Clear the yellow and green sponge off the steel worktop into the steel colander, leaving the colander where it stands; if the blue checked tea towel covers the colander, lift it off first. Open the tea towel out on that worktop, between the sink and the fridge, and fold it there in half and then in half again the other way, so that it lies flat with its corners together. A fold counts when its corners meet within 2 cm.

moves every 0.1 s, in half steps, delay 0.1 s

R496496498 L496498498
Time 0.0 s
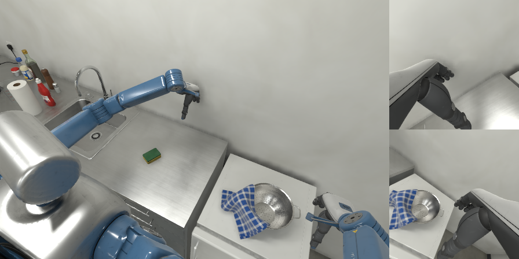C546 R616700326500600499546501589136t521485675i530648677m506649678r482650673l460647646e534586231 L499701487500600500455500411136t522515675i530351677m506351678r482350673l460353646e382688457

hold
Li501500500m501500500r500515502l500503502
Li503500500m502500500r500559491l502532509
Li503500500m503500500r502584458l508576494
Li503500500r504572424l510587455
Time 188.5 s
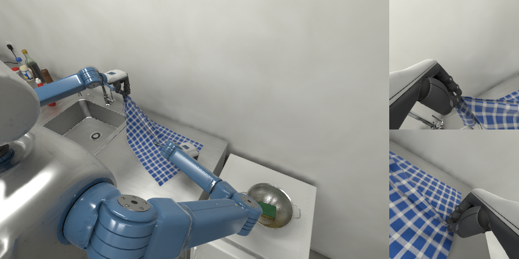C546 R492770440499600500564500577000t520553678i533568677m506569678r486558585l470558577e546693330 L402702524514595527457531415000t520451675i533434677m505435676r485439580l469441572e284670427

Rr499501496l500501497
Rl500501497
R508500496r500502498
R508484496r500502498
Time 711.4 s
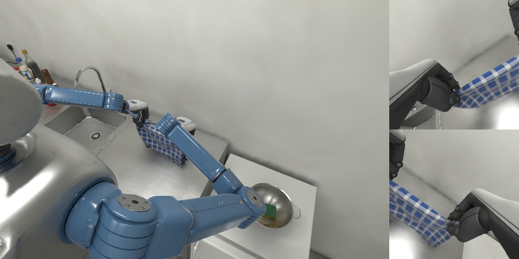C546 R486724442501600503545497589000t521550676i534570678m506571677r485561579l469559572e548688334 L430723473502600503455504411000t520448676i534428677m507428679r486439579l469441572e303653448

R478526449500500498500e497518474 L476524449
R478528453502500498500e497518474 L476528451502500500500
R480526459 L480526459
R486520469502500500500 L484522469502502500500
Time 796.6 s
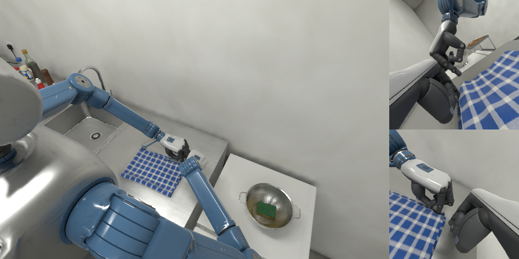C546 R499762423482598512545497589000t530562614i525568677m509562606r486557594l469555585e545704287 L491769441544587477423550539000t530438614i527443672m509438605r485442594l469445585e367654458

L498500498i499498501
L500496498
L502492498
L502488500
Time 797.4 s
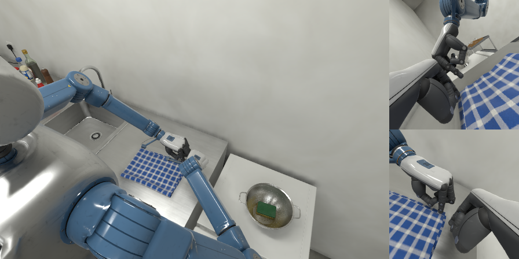C546 R499762423482598512545497589000t530562614i525568677m509562606r486557594l469555585e545704287 L491765441544587477423550539000t530438614i525434676m509438605r485442594l469445585e366652459

L480464505500494502500i500498501
L470468501502486506500i499498501
L462472500502478510500
L454474496503472514500i499498501
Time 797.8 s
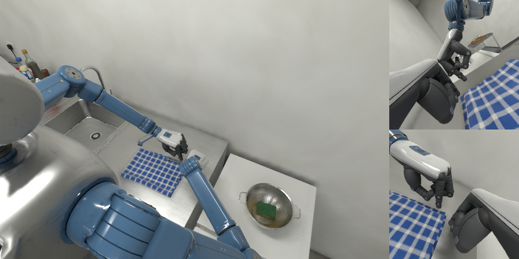C546 R499762423482598512545498589000t530562614i525568677m509562606r486557594l469555585e545704287 L486758442543589483417546532000t530438614i525433676m509438605r485442594l469445585e354645461

L450474496503468516500
L450474494503468516500
L450476494503468516500
L452476496505470514500
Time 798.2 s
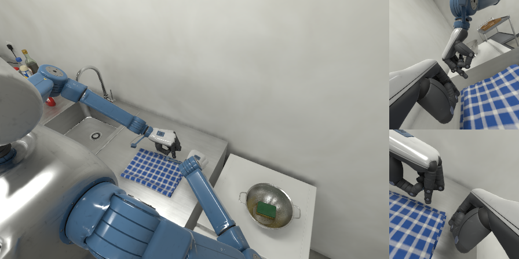C546 R499762423482598512545497589000t530562614i525568677m509562606r486557594l469555585e545704287 L476754442535593492408536514000t530438614i525434676m509438605r485442594l469445585e340645461

L456478496505472514500
L466482498502478510500
L478488499502486508500
L490494498502494504500
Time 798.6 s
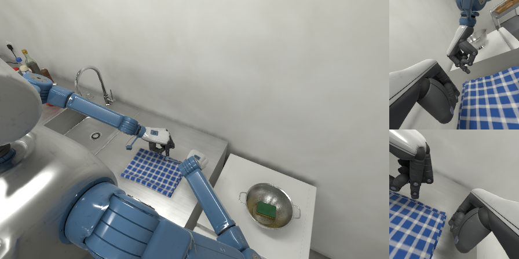C546 R498762423482598512545497589000t530562614i525568677m509562606r486557594l469555585e545704287 L467750442527596500404527496000t530438614i525434676m509438605r485442594l469445585e323653455

hold
hold
L500498498500500500500
R498498496 L500500496
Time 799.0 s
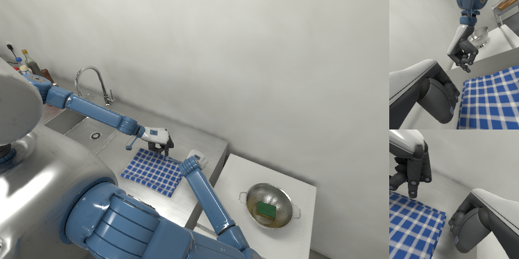C546 R499762423482598512545497589000t530562614i525568677m509562606r486557594l469555585e545704287 L466749443526597501404526495000t530438614i525434676m509438605r485442594l469445585e322654455

R492502492 L506504494500506496500
R487506489 L514508493498514492500
R483510485 L522514491498520490500
R481514483 L531520488497526486500
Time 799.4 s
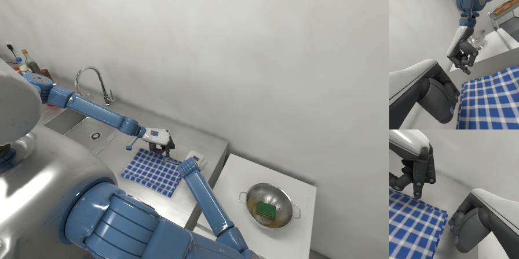C546 R497763422483598512545497589000t530562614i525568677m509562606r486557594l469555585e545705286 L469751442529596499404529501000t530438614i525434676m509438605r485442594l469445585e324653455

R477516479 L537524486497530484500
R479514479e494506494 L537524488495532484500
R483512483 L537524486495532484500
R487510489 L535524488497532484500
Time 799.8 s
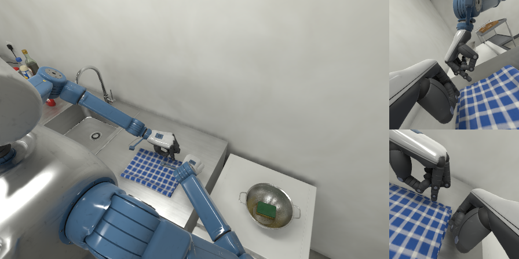C546 R493766418483598512545497589000t530562614i525568677m509562606r486557594l469555585e543706284 L477756439539591489411540521000t530438614i525434676m509438605r485442594l469445585e338647460

R490510492 L531524488497530486500e596494503
R494510494 L526520491497526488500
R498510496 L520520491498516492500
R498510498 L512524491498508498500
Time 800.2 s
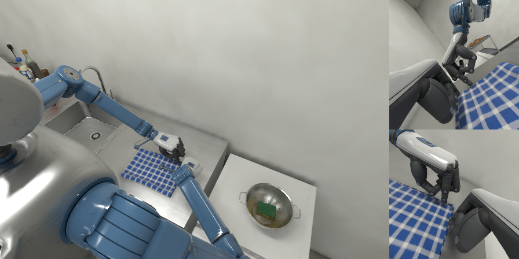C546 R491769416482598512545497589000t530562614i525568677m509562606r486557594l469555585e541707282 L484761436545587478422550538000t530438614i525434676m509438605r485442594l469445585e356646461

R498510500 L506522492
R498510500 L504520496
L502518498
L500512498
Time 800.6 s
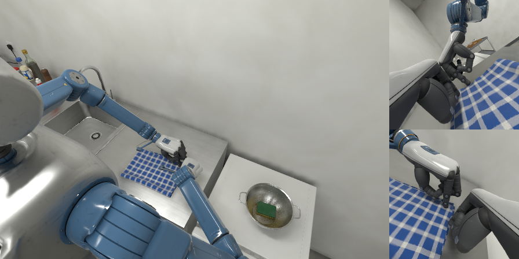C546 R491771417482598512545497589000t530562614i525567677m509562606r486557594l469555585e541708282 L486767435544587477423550539000t530438614i525434676m509438605r485442594l469445585e362651459

L498508498
Ri499502500 L498506500
L498502502
L500500504
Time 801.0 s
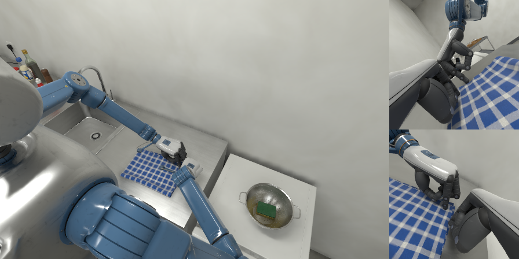C546 R491771417482598512545497589000t530562614i525566676m509562606r486557594l469555585e541708282 L486768435544587477423550539000t530438614i525434676m509438605r485442594l469445585e362652459

Ri499504501 L500498506
L502498506i500498501
L502498506
Ri499505502 L502500504i500498501
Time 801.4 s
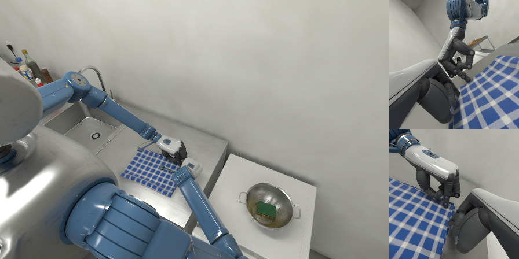C546 R491771417482598512545497589000t530562614i525566676m509562606r486557594l469555585e541708282 L487768437544587477423550539000t530438614i525433677m509438605r485442594l469445585e363652459

hold
Ri499506502 Li499499500
hold
hold
Ri499505501 L500498502i499497501
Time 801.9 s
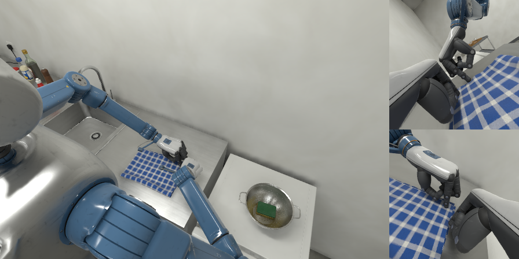C546 R491771417482598512545497589000t530562614i524568677m509562606r486557594l469555585e541708282 L487768437544587477423550539000t530438614i525433676m509438605r485442594l469445585e364652459

R500504498 L500498504
L500498504
Ri498507502 L500498504
hold
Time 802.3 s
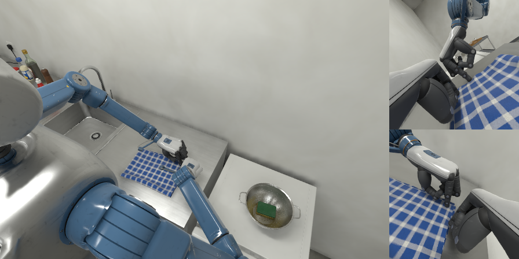C546 R491771417482598512545497589000t530562614i525567676m509562606r486557594l469555585e541708282 L487768438544587477423550539000t530438614i524430677m509438605r485442594l469445585e364652459

R498502496
Li500501500
hold
L500498498
L500494498i500501500
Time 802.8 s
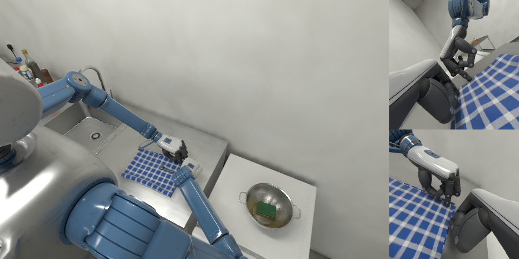C546 R491771417482598512545497589000t530562614i524568677m509562606r486557594l469555585e541708282 L488768438544587477423550539000t530438614i524431677m509438605r485442594l469445585e364652459

L498486498
L496482500i500501500
R500502498i499505501 L494480502
R500496498 L490472504
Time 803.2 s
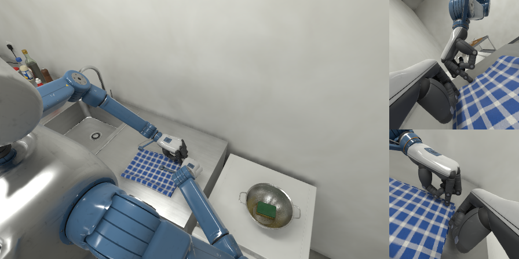C546 R491771417482598512545497589000t530562614i524568677m509562606r486557594l469555585e541708282 L488766438544587477423550539000t530438614i524433677m509438605r485442594l469445585e363651459

R502490498 L484464509
R504480502i498507502 L480464509500496502500
R510474508i499503501 L476468505500490504500
R517470513i500501500 L470474501502482508500
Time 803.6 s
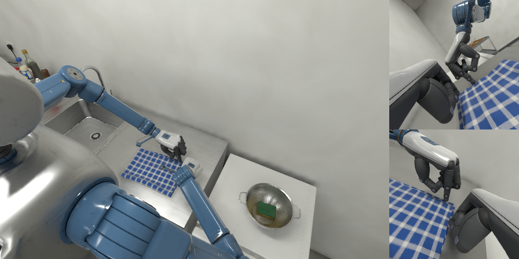C546 R492768417482598512545497589000t530562614i524569677m509562606r486557594l469555585e542707283 L484759440544587478421549537000t530438614i524432677m509438605r485442594l469445585e357644461

R521466517i500498499 L466476502503474512500
R521468515 L464478500503472514500
R517474513 L464478498503470514500
R508484508 L464478498505470514500
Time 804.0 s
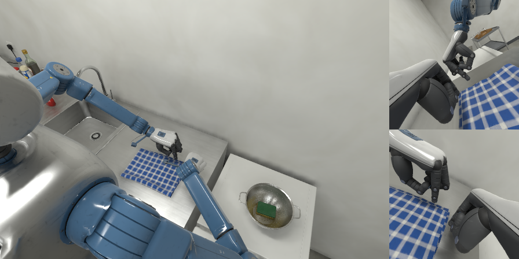C546 R496763420482598512545497589000t530562614i525565676m509562606r486557594l469555585e544705285 L478755441540591486413542524000t530438614i524432677m509438605r485442594l469445585e345643462

Ri500502501 L462480498505470516500
L464480500503472514500
L468482500503474512500
Ri499502501 L476486499502480508500
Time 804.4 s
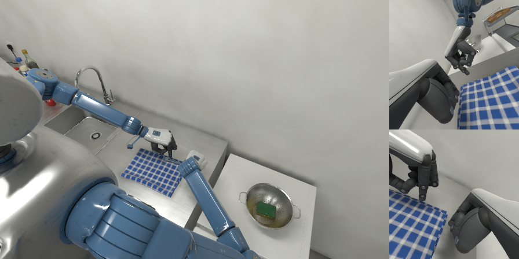C546 R498761421482598512545498589000t530562614i525566676m509562606r486557594l469555585e545704286 L470751442531595496405531505000t530438614i524432677m509438605r485442594l469445585e327650457

L484490499502486506500
hold
L498498498
hold
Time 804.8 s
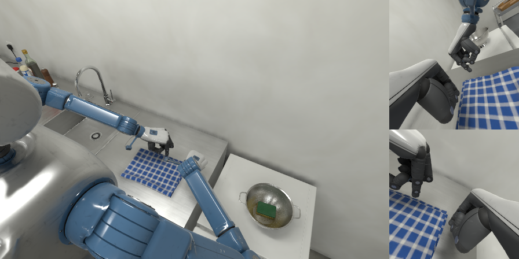C546 R498761421482598512545497589000t530562614i524568677m509562606r486557594l469555585e545704286 L466749443526597501404526494000t530438614i524432677m509438605r485442594l469445585e321655454

hold
hold
hold
R500498496
Re504494506 L500498496
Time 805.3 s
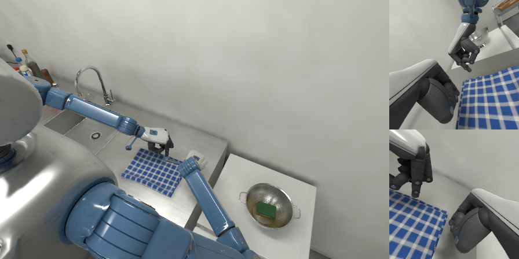C546 R498761421482598512545497589000t530562614i524568677m509562606r486557594l469555585e545704286 L466750443526596501404526495000t530438614i524432677m509438605r485442594l469445585e320655454

Le506504500
R500498498
hold
hold
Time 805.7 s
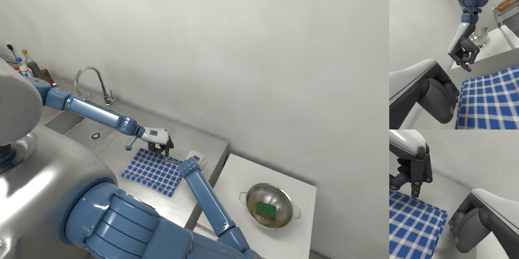C546 R498761421482598512545497589000t530562614i524568677m509562606r486557594l469555585e546704286 L466750442526596501404526495000t530438614i524432677m509438605r485442594l469445585e320656453

R510498508500500498500
R523500521498500496500
R536500536496500492500
R546500546496500490500
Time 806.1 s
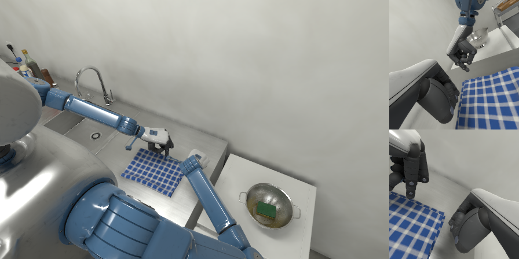C546 R503762426485598510545498589000t530562614i524568677m509562606r486557594l469555585e546703290 L466749442526596501404526495000t530438614i524432677m509438605r485442594l469445585e320656453

R555500553496502490500
R561500557495502488500e507488562
R561500559495500488500
R561498557495500488500
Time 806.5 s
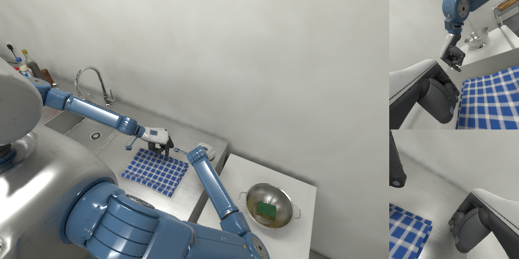C546 R514762436492599506545498589000t530562614i524568677m509562606r486557594l469555585e547702299 L466750442526596501404526495000t530438614i524432677m509438605r485442594l469445585e320656453

R555500551495502488500
R548498546498502490500
R536498534498500492500
R525498523500500494500
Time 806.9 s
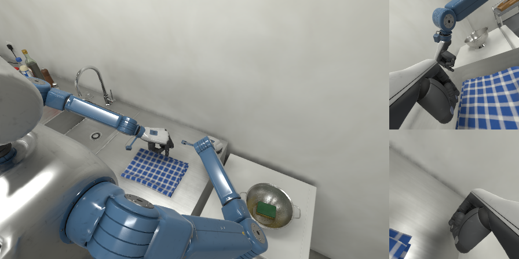C546 R526763447499600502545498589000t530562614i524568677m509562606r486557594l469555585e547700310 L466750442526596501404526495000t530438614i524432677m509438605r485442594l469445585e320656453

R510498510
R504498502
hold
hold
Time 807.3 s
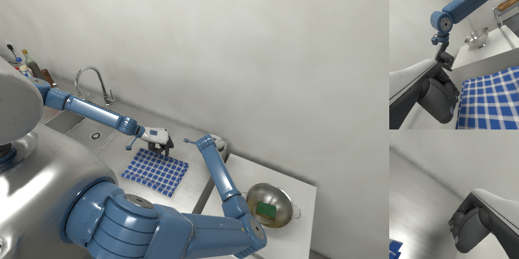C546 R528763450501600502545498589000t530562614i524568677m509562606r486557594l469555585e547699313 L466749442526596501404526495000t530438614i524432677m509438605r485442594l469445585e320656453

R487498489 L504500498500506498500
R475498479502500504500 L510504496500512496500
R460500468504500508500e501506476 L516508495500520492500
R452498458506500510500 L518510495497526488500
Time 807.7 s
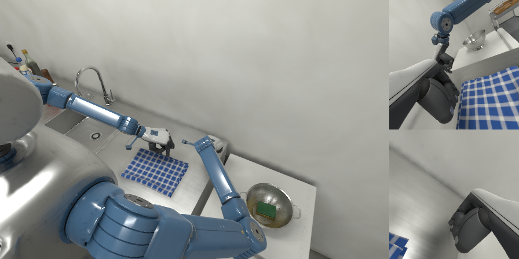C546 R524763446498600504545497589000t530562614i524568677m509562606r486557594l469555585e547700309 L469751442529596498404529503000t530438614i524432677m509438605r485442594l469445585e324652456

R442500451507500512500 L520510497497528486500
R438498449507500514500 L520512499497530486500
R436498449505498514500 L520512497497530488500
R438500449505498514500 L520510499497530488500
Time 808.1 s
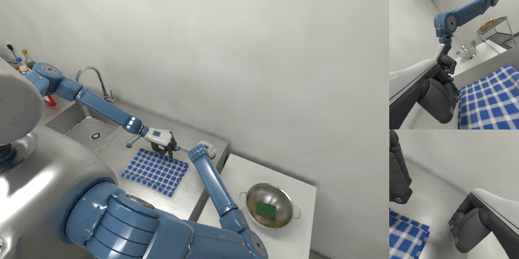C546 R512763437490599509546497589000t530562614i524568677m509562606r486557594l469555585e546703301 L473753441537592491410539520000t530438614i524432677m509438605r485442594l469445585e335643460

R444504455505500512500e494508464 L520512495498524490500
R452508460504500510500 L518514493498518494500
R460512466 L518518489498512496500
R467516470 L522520489498508496500
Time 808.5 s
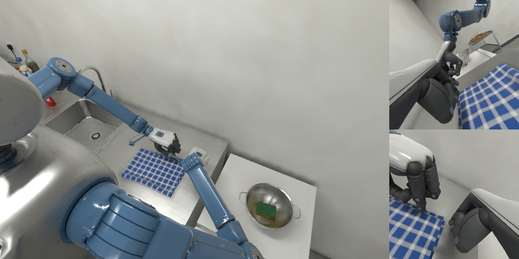C546 R501764429483598512546497589000t530562614i524568677m509562606r486557594l469555585e545705292 L478756440541589483417545534000t530438614i524432677m509438605r485442594l469445585e350638463

R473518475 L523524487498504496500
R477518481 L523524487498504496500
R485516489 L521524487500506496500
R492514494 L523522489500506496500
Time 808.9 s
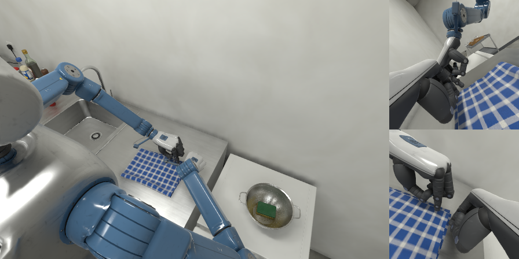C546 R495768424483598512546497589000t530562614i524568677m509562606r486557594l469555585e541708287 L484762437543588479421548538000t530438614i524432677m509438605r485442594l469445585e360644461

R496516496 L522522489500504496500
R498514498 L518518489498502496500
R500506498 L508516494e514530491
L502512496e502528492
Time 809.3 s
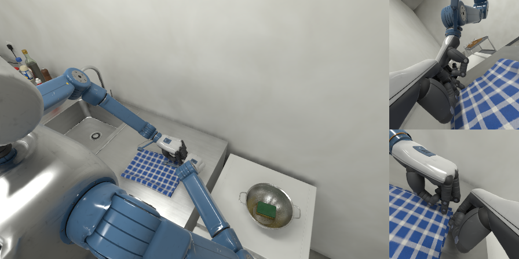C546 R495771424482598512545497589000t530562614i525567676m509562606r486557594l469555585e541708287 L488766436544587477423550539000t530438614i524432677m509438605r485442594l469445585e364648460

L498510500
L496510500
Ri500502501
L500500498
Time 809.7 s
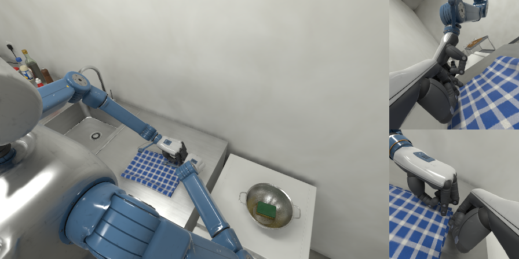C546 R495771423482598512545497589000t530562614i525567677m509562606r486557594l469555585e541708287 L488768436545586477423550539000t530438614i524432677m509438605r485442594l469445585e364652459

hold
hold
L498500500
R498502498i499503501 L500500502
L500500504
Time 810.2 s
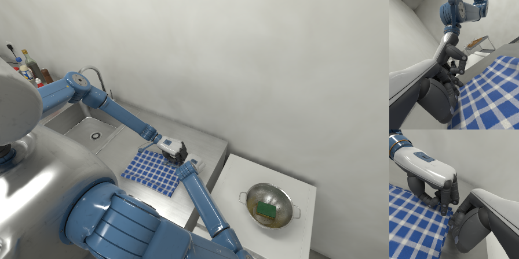C546 R495771423482598512545497589000t530562614i525567677m509562606r486557594l469555585e541708287 L488768436545586477423550539000t530438614i524432677m509438605r485442594l469445585e364652459

L500498506
L500498508
L500500506i500501500
Ri499503501 L500500504
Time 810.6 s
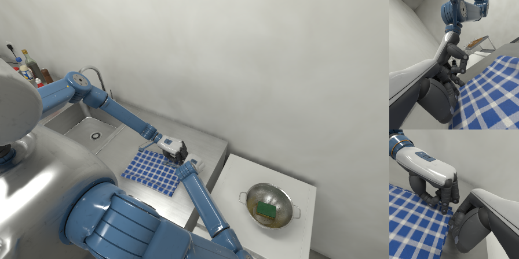C546 R495771423482598512545497589000t530562614i524567677m509562606r486557594l469555585e541708287 L488768437545586477423550539000t530438614i524432677m509438605r485442594l469445585e365652459

hold
hold
hold
L496500496
Ri499503501 L496500492
